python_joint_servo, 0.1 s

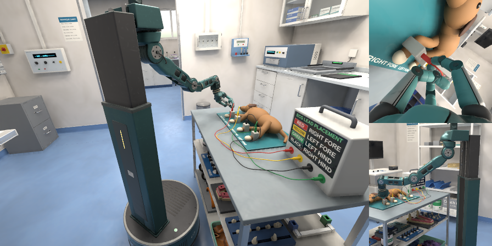R joints 9 46 48 -19 -93 87, 588 -240 90, -10 -85 -52, -7 -52 85, 18, tips 0 29 107, 9 5 152, -10 6 152. Torso joints 622. Base. Camera -553 -673 518, 72 55 -42, 59 -81 -5
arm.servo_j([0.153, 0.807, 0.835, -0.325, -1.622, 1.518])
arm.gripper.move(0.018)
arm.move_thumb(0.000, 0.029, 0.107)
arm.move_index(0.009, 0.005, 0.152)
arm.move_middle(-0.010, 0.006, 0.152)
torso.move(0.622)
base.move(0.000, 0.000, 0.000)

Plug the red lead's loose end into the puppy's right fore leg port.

arm.servo_j([0.157, 0.815, 0.789, -0.312, -1.597, 1.521])
arm.gripper.move(0.002)
arm.move_thumb(0.000, 0.029, 0.105)
arm.move_index(-0.006, -0.004, 0.142)
arm.move_middle(0.007, -0.004, 0.141)
